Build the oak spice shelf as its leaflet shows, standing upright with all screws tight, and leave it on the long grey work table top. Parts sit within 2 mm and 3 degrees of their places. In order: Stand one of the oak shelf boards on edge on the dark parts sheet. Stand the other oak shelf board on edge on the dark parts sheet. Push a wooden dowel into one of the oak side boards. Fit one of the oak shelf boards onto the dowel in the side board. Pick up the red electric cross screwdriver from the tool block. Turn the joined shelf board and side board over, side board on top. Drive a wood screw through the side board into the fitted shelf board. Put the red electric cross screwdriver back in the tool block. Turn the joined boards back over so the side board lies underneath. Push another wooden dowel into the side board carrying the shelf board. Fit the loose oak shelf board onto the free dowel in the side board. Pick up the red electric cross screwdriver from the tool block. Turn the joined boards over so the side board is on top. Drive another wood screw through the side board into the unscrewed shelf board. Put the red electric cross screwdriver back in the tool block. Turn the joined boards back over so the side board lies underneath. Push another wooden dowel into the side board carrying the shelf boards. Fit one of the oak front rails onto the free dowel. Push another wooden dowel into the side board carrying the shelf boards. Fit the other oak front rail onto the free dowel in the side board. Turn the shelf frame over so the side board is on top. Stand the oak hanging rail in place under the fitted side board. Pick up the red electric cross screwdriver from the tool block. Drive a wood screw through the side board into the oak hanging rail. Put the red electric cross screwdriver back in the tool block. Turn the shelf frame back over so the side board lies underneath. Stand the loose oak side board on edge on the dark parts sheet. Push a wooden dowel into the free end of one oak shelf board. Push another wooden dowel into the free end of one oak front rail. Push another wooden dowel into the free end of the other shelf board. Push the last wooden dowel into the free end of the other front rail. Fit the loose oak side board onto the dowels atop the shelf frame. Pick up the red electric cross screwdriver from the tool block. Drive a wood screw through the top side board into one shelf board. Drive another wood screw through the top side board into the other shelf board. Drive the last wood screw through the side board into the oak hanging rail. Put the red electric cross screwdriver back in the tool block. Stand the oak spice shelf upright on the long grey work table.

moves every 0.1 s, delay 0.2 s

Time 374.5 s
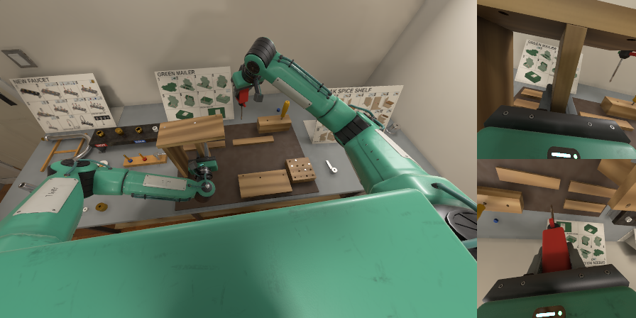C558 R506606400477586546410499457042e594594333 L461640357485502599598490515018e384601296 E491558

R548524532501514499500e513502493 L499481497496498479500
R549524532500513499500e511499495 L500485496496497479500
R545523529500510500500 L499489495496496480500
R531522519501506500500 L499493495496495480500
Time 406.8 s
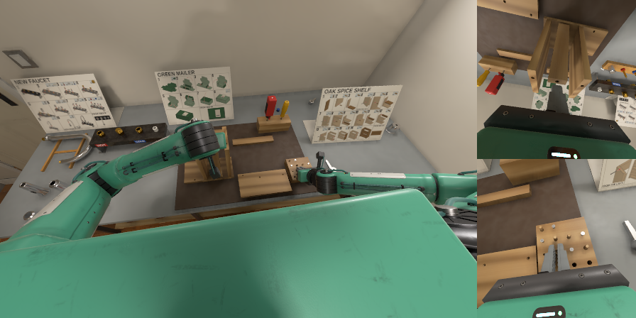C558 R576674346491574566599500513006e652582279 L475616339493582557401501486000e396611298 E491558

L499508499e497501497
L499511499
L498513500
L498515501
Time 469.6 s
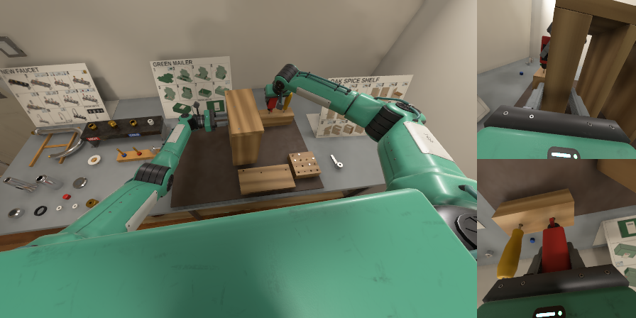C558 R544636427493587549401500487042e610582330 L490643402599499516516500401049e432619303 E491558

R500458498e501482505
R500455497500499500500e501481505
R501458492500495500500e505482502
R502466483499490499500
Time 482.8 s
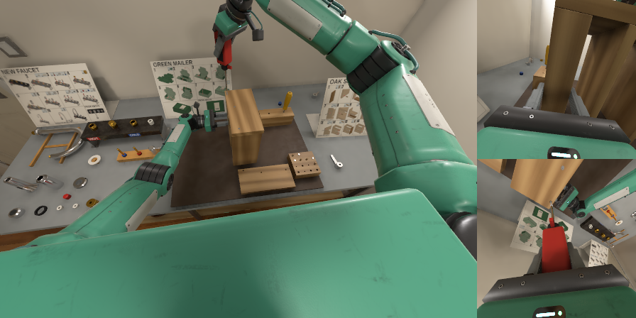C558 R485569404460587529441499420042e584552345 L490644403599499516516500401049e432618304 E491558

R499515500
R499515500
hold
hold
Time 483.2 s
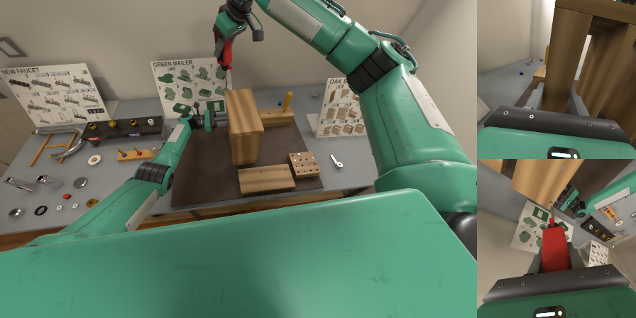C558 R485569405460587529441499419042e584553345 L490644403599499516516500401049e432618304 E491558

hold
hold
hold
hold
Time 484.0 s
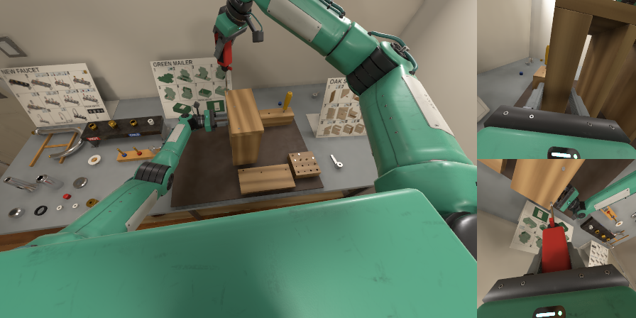C558 R485570405460587529441499419042e584553345 L490644403599499516516500401049e432618304 E491558

hold
hold
hold
R499509499
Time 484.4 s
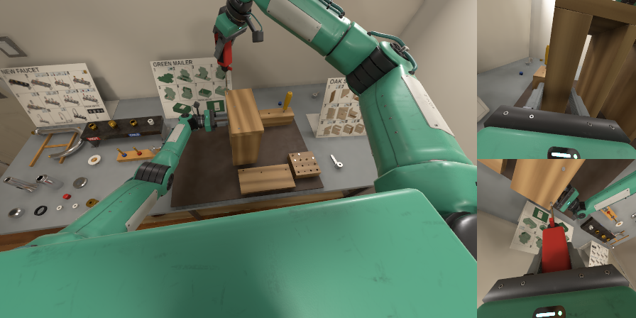C558 R485570405460587529441499419042e583553345 L490643403599499516516500401049e432618304 E491558

R499510499
R499511500
R499513500
R499515500
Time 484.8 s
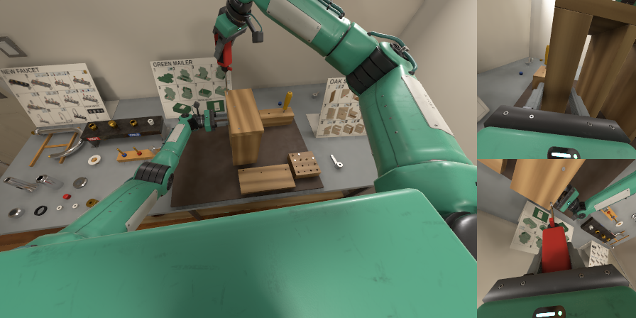C558 R485570404460587529441499419042e584553345 L490644403599499516516500401049e432618304 E491558

R499516500
hold
hold
R499516501
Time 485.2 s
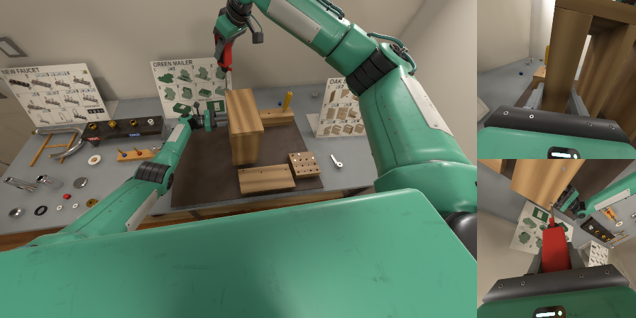C558 R485570405459587529441499419042e584553345 L490644403599499516516500401049e432618305 E491558

hold
R499516500
hold
R499516500
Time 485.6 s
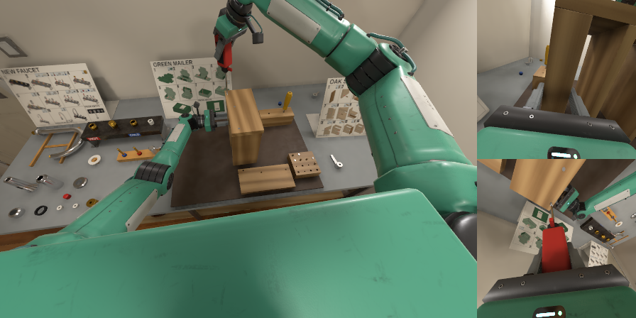C558 R485571405459587528441499419042e584554345 L490644403599499515515500401049e432617305 E491558

hold
R499516501
hold
hold
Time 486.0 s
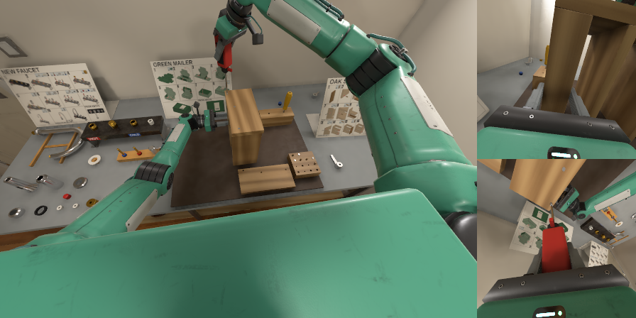C558 R485571405459587529441499419042e584554345 L490644403599499515515500401050e432617305 E491558

R499516500
R499516500499501499500
hold
hold
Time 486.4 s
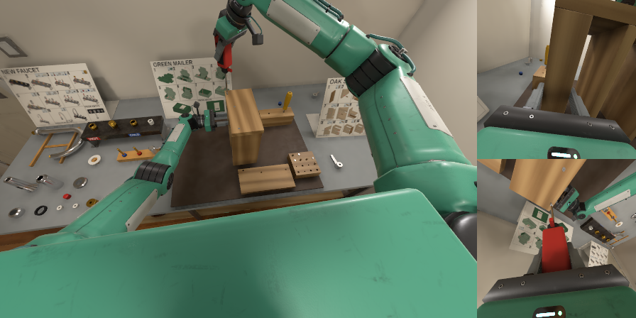C558 R485571405459587529441499419042e584554345 L490643403599499515515500401049e432617305 E491558

R499516500
hold
R500516500
hold
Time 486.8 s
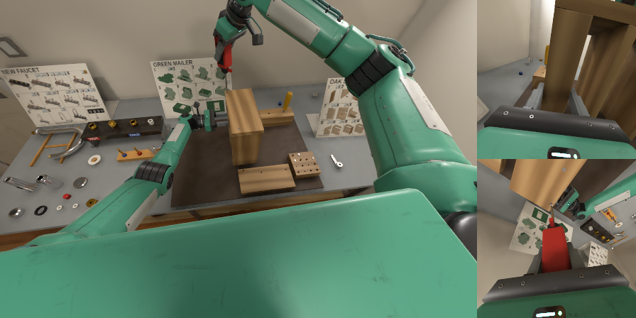C558 R485572405459587528442499419042e584554345 L490643403599499515515500401049e432617305 E491558

R500516501
R499516501
R499516500
R499516500
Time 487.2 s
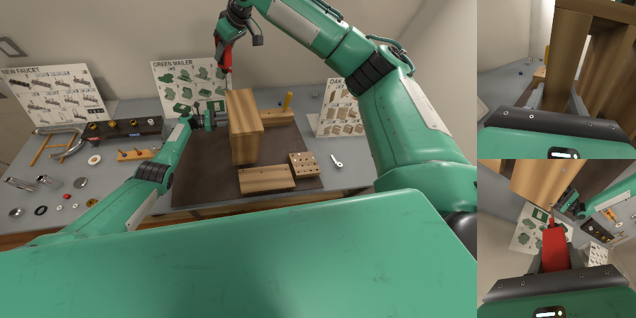C558 R485572405459587528442499419042e584554345 L490643403599499515515500401050e432617305 E491558

hold
R500516500
R500516500
hold
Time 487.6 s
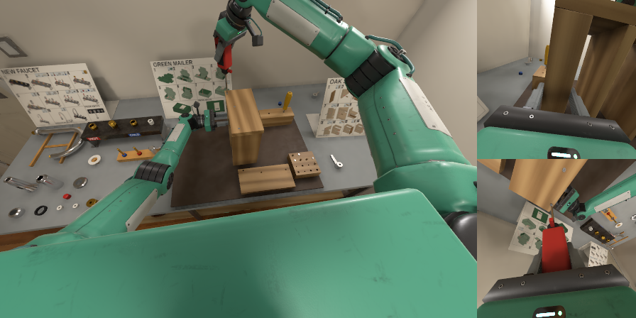C558 R485572405459587528442499419042e584555345 L490643403599499515515500401050e432617305 E491558

R499516501
R499517501
hold
hold
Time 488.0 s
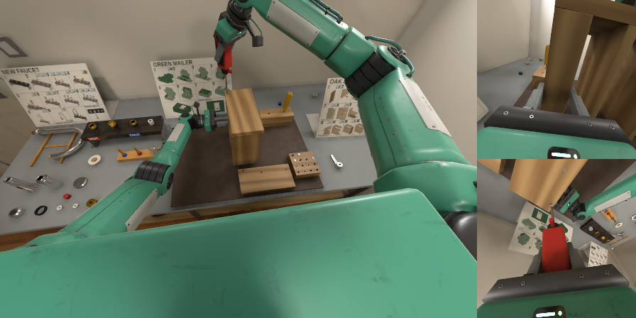C558 R485573405459587528442499419042e584555345 L490643403599499515515500401050e432617305 E491558

hold
R500517500
hold
hold
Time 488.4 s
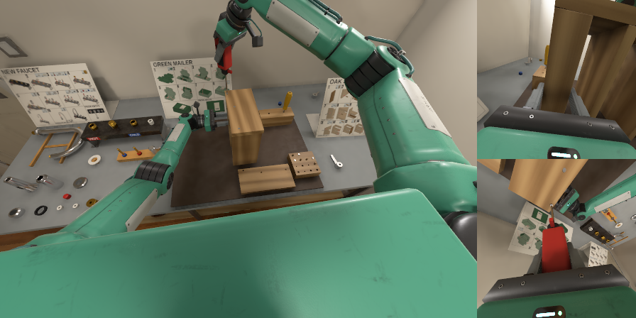C558 R485573405459587528442499419042e584555345 L490643403599499515515500401050e432617305 E491558

R499517501
R499517501
hold
R500518501
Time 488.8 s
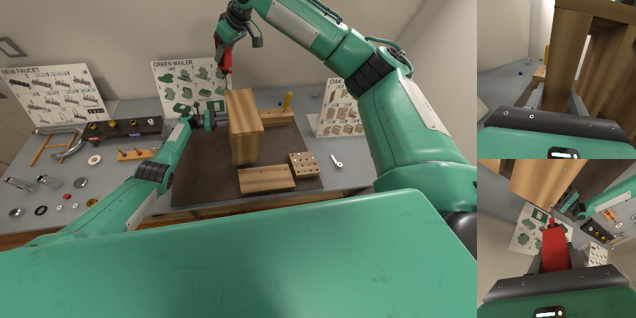C558 R485573405459587528442499419042e584555345 L490643403599499515515500401050e432617305 E491558

hold
hold
hold
R499518501
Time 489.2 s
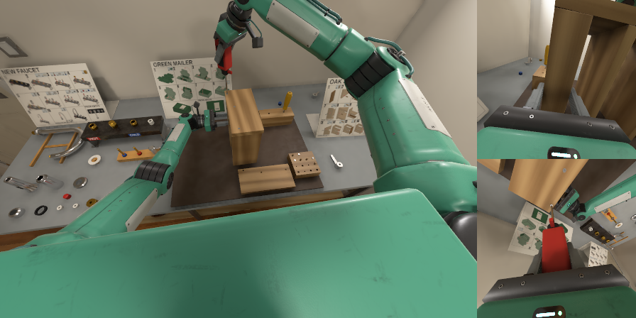C558 R485573405459587528442499419042e584555345 L490643403599499515515500401050e432617305 E491558

hold
R500518501
R500518500
hold
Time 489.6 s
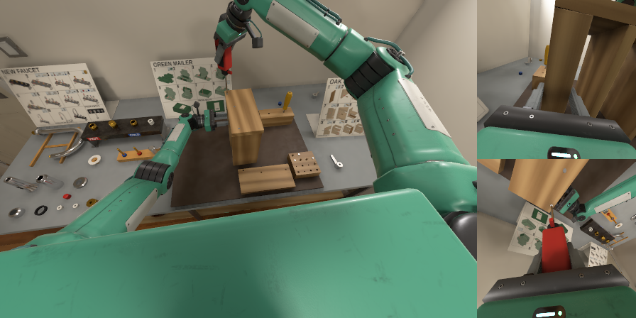C558 R485574405459587528442499419042e584555345 L490643403599499515515500401050e432617305 E491558

R499518501
R499519501
hold
hold
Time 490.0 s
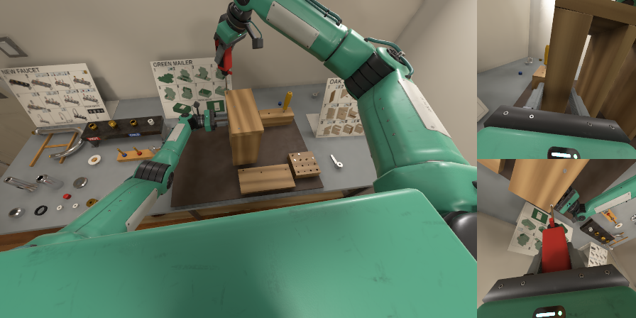C558 R485574405459587528442499418042e584556345 L490643403599499515515500401050e432617305 E491558

hold
R499519501
hold
hold
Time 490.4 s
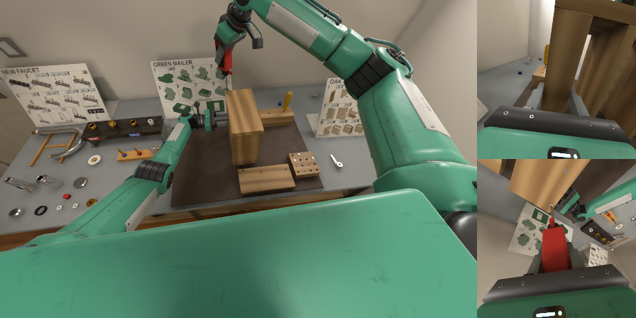C558 R485574405460587528442500418042e584556345 L490644403599500514514500401050e432617305 E491558

hold
hold
hold
R498520500
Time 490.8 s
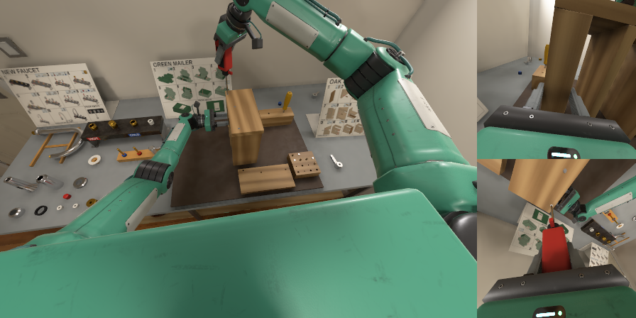C558 R485574405460587528441500419042e584555345 L490644403599500514514500401050e432617306 E491558

hold
hold
hold
R498521501
hold
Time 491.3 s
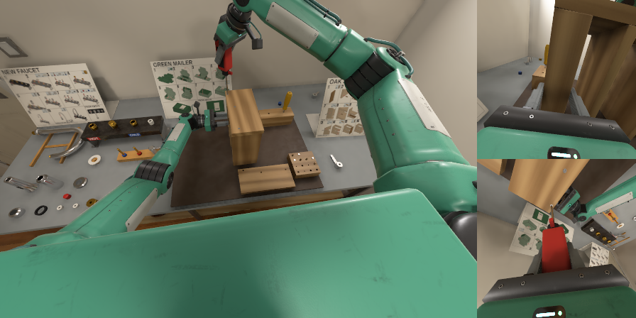C558 R485574405460587529441500419042e584556346 L490644403599500515515500401050e432617306 E491558

hold
hold
R498522501
hold
hold
R498523501
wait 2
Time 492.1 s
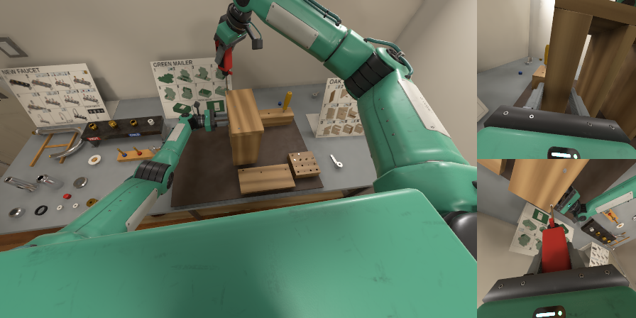C558 R485574405460587529441500419042e584556346 L490644403599500515515500401050e432617306 E491558

hold
hold
hold
hold
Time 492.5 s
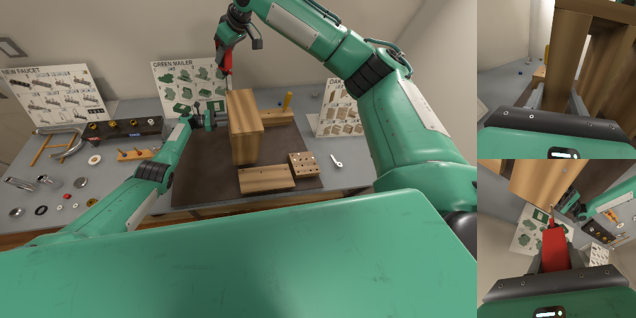C558 R485574405460587529441500419042e584556346 L490644403599500515515500401050e432617306 E491558

hold
hold
hold
hold
R498520500
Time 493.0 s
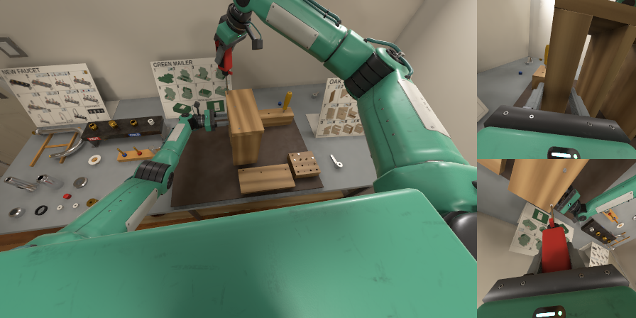C558 R485574405460587529441500419042e584556346 L490644403599500515515500401050e432617306 E491558

R498517500e499506500
R498512500e499503500
R499507499e499502500
R499503499e499500500
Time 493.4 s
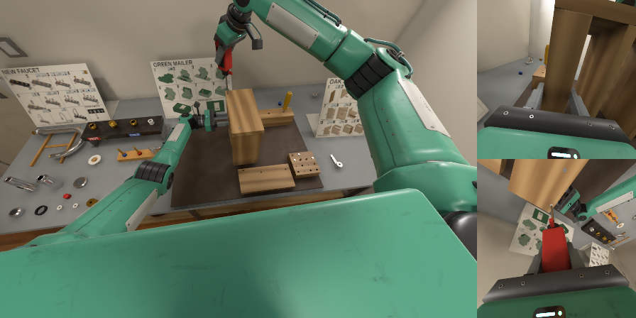C558 R485574405460587529441500419042e584555346 L490643403599500515515500401050e432617305 E491558

R499500498
hold
R499501498
R499503498
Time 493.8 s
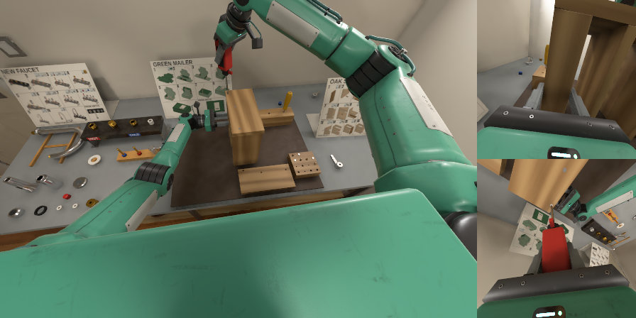C558 R485574405460587528441499419042e584554345 L490643402599500515515500401050e432618304 E491558

R499506498
R499508498
R499510499
R499512500
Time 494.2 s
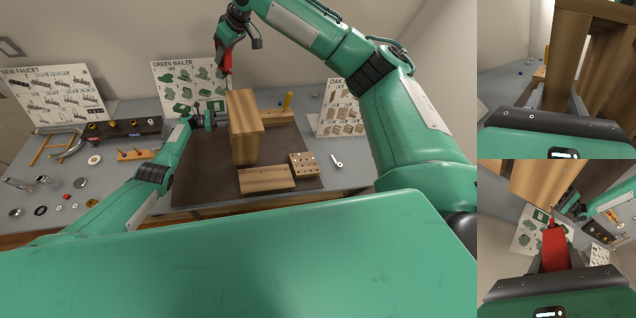C558 R485574404460587529441500419042e584554345 L490643402599500515515500401050e432618304 E491558

R499514500
R499515500
hold
R499516500
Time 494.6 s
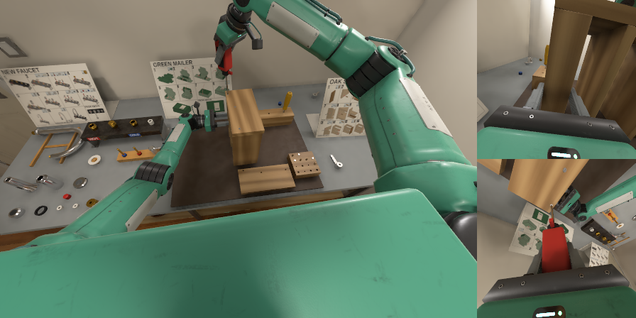C558 R485575405460587529441500419042e584555345 L490644403599500515515500401050e432618305 E491558

hold
R499517500
hold
R498518500
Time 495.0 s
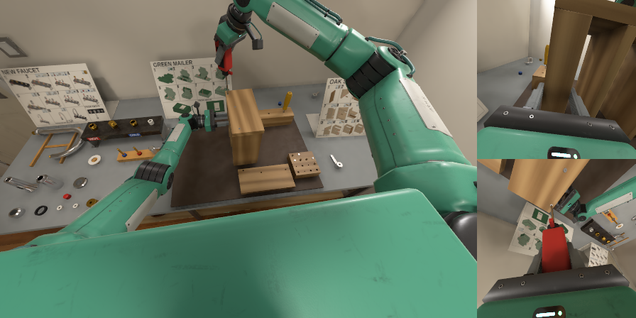C558 R485575405459587528442500418042e584555345 L490644403599500515515500401050e432617305 E491558

hold
R498519501
R499519501
R499520500
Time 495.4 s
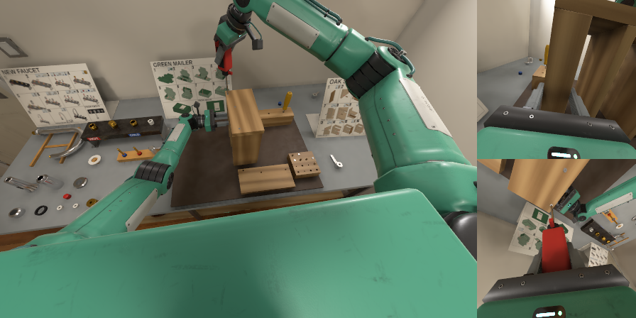C558 R485575405460587529442500418042e584555345 L490644403599500515515500401050e432617305 E491558

hold
R499521500
hold
R499522501
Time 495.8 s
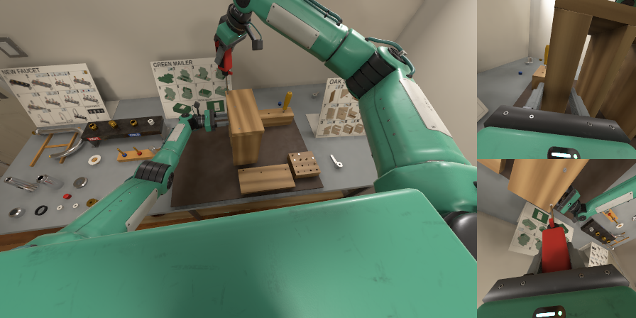C558 R485575405459587529442500419042e584555345 L490644403599500515515500401050e432617305 E491558

hold
hold
hold
R498520500
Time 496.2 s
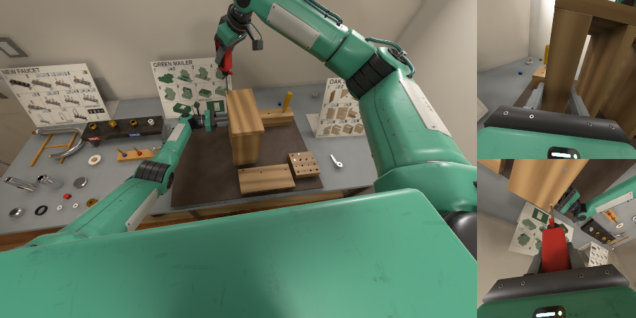C558 R485575405459587529442500419042e584555346 L490644403599500515515500401050e432617306 E491558

R499517500
R499512500
R499507499
R499503499
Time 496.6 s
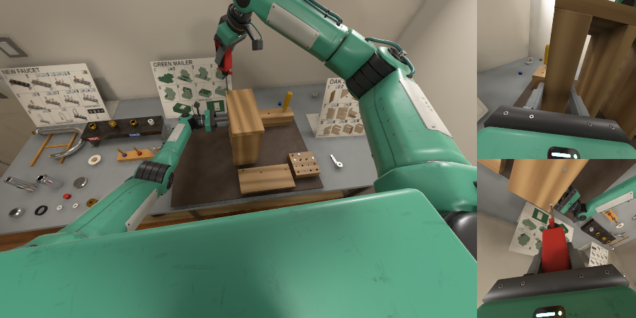C558 R485575405459587529442500419042e584555345 L490644403599500515515500401050e432617305 E491558

R500500498
hold
R500502497
R500504497
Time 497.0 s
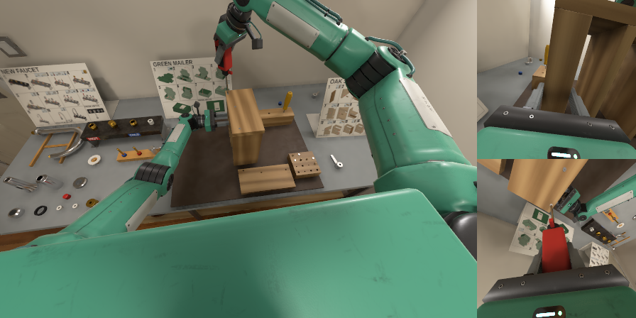C558 R486574404460587529441500419042e584555345 L490643402599500515515500401050e432618304 E491558

R499507497
R499509498
R499511498
R499513498
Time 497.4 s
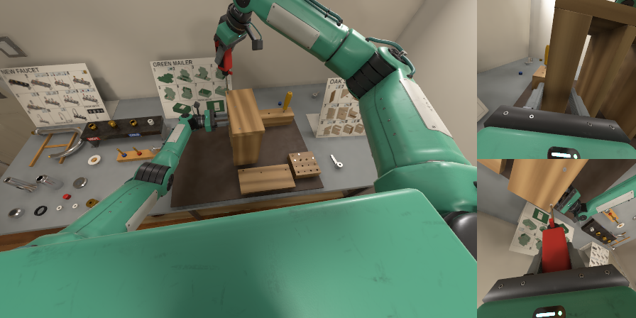C558 R485575404460587529442500419042e585555345 L490644402599499515515500401050e432618304 E491558

R499514498
R499515499
hold
R499516500
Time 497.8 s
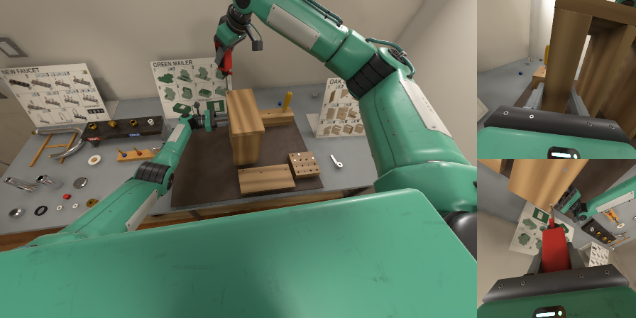C558 R485575404459586530442501419042e585556345 L490644403599499515515500401049e432618304 E491558

hold
R499517500
hold
R499518500
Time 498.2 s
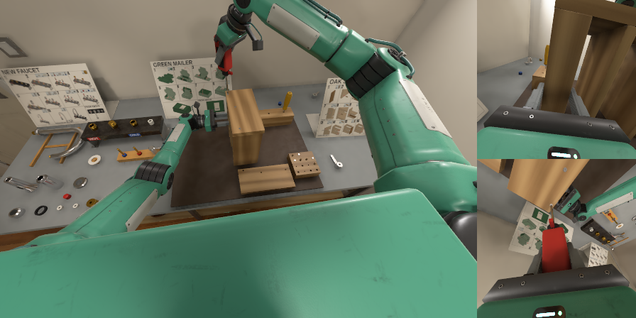C558 R485575405459587529442500418042e585556345 L490644403599500515515500401049e432617305 E491558

hold
hold
R499519500
hold
R499520500
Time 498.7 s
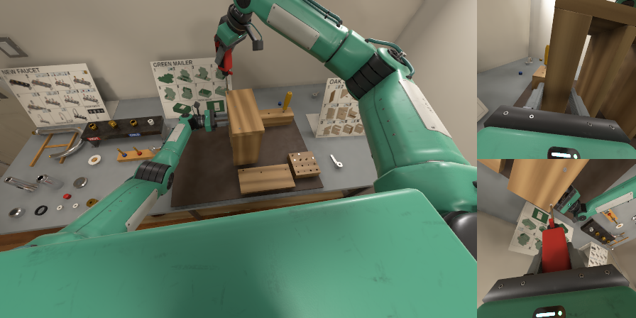C558 R485575405459586529442500419042e585556345 L490644403599500515515500401049e432617305 E491558

R499520501
R499521501
hold
hold
hold
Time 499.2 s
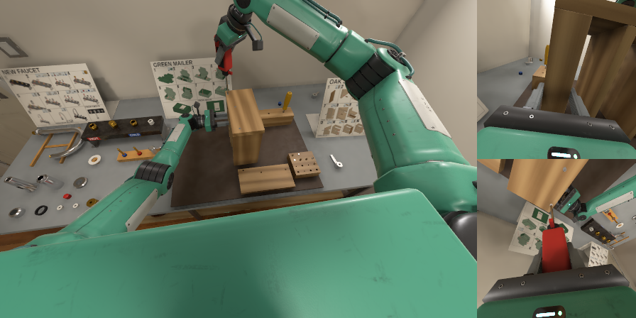C558 R485575405459586529442500419042e584556346 L490644403599500515515500401049e432617305 E491558

R499519500
R499516500
R499511500
R499506499
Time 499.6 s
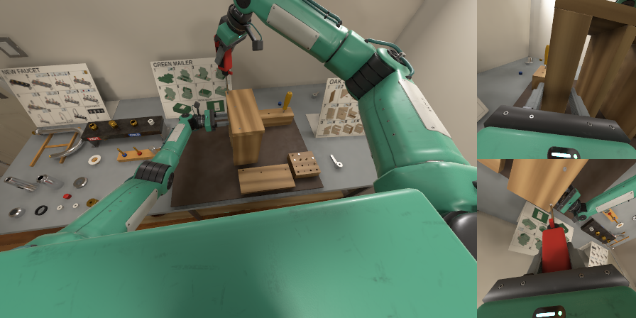C558 R485575405459586529442500419042e584556345 L490644403599500515515500401049e432617305 E491558

R500503498
R500500498
hold
R500501498
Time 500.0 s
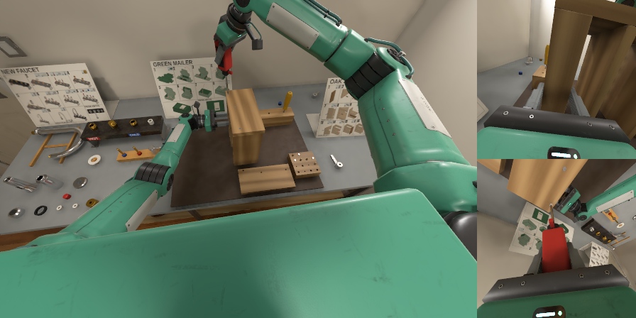C558 R485574405460587529441500419042e584556345 L490643402599500515515500401049e432618304 E491558

R500504498
R500506499
R500508499
R499510500
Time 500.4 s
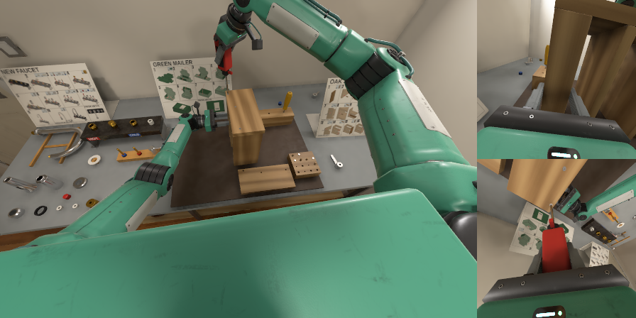C558 R485575405460587529441499419042e584556345 L490643402599499515515500401049e432618304 E491558

R499512500
R499514500
hold
R500515500
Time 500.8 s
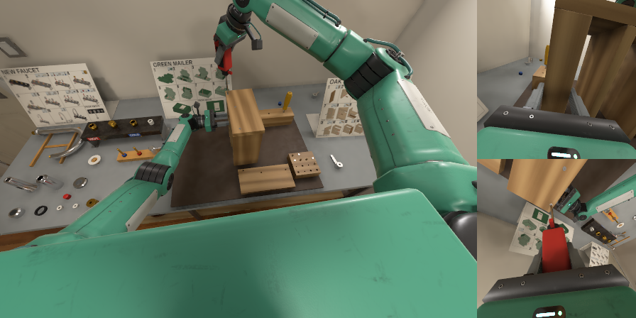C558 R485575405460587529442499419042e584556345 L490644403599499515515500401049e432618304 E491558

Re499505500
R499516500
hold
R499517500
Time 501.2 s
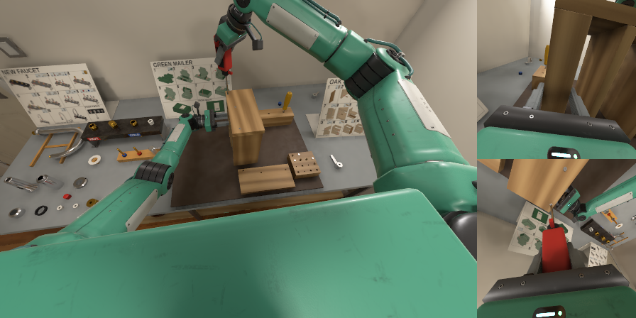C558 R485575405459587528442499418042e584556345 L490644403599499515515500401049e432617305 E491558

hold
hold
R499518500
hold
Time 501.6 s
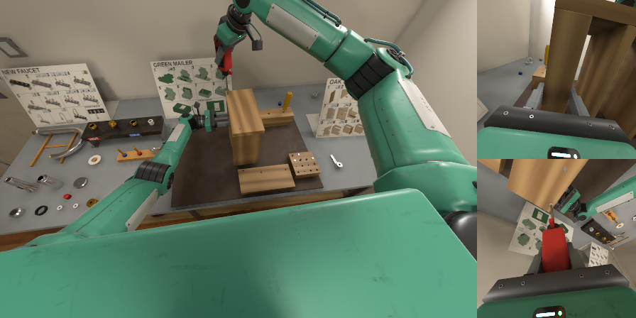C558 R485575405459587529442500419042e584556345 L490644403599500515515500401049e433617305 E491558

R499519500
hold
R500520500
hold
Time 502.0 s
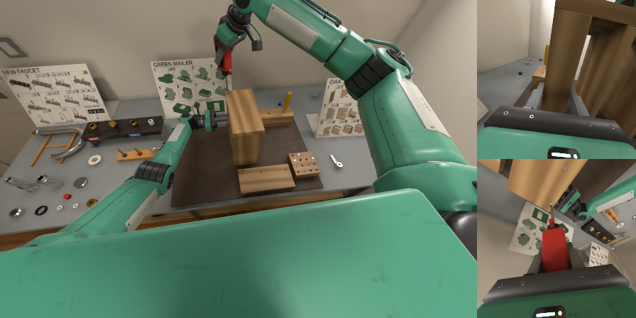C558 R485575405459586529442500419042e584556345 L490644403599500515515500401050e433617305 E491558

hold
R499521499
hold
hold
